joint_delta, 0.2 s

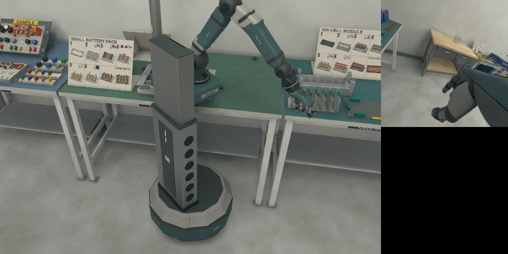R joints 70 23 114 5 19, 277 -518 1034, 20 2 -98, 9 -100 0, 26, tips 15 19 124, 15 75 126, 6 44 74. Torso joints 683. Base. Camera -867 -1197 1947, 46 63 -63, 80 -60 -1

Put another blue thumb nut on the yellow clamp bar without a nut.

R485491516493500501t500500500i500500500m500500500
